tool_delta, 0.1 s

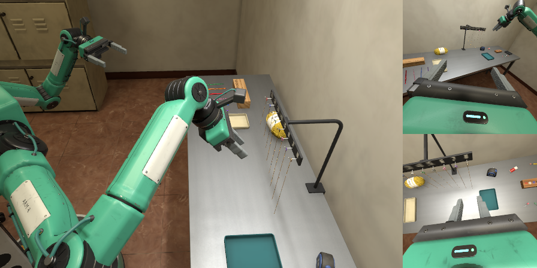R 99 499 512, 62 78 5, 8 0 -100, 34. L -337 509 1018, 86 17 -48, -49 1 -87, 110. Camera 865, 0 66 75, 100 0 0

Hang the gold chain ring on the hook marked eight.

done
